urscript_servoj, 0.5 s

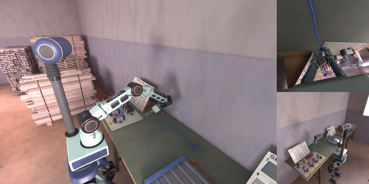R joints -6 65 -10 61 46 83 43, 586 179 71, -32 60 -73, -88 -47 -1, 13. Torso joints 370. Base. Camera -15 -695 818, 45 78 -43, 86 -50 -2
servoj([-0.1013, 1.1302, -0.1732, 1.0618, 0.8098, 1.4550, 0.7583])
rq_move(232)
set_torso([0.370])
set_base([0.000, 0.000, 0.0000])

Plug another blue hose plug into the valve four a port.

servoj([-0.2625, 0.8260, -0.2438, 1.3381, 0.5588, 1.4182, 0.6074])
rq_move(255)
set_base([0.000, 0.000, 0.0001])
